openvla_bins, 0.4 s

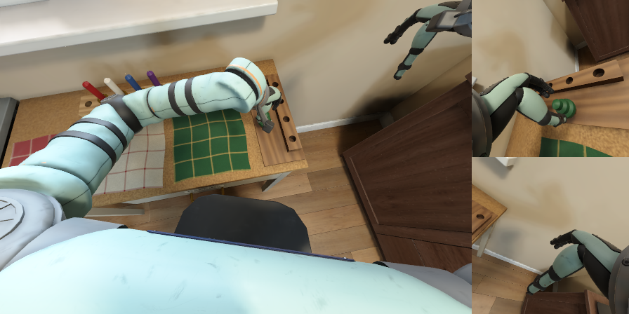R 337 -215 352, 3 32 95, 12 -94 31, 81, tips 13 -10 103, 18 89 104, 3 90 105. L 89 -129 483, 3 32 95, -69 69 -21, 47, tips 13 -9 105, 18 -69 105, 3 -69 105. Base. Head 7 59. Camera 1260, -3 -32 -95

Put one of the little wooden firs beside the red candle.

128 128 128 128 128 128 255 128 128 128 128 128 128 128 128 128 128 133 144 128 128 128 151 128 128 128 128 128 128 128 128 128 128 128 128 128 128
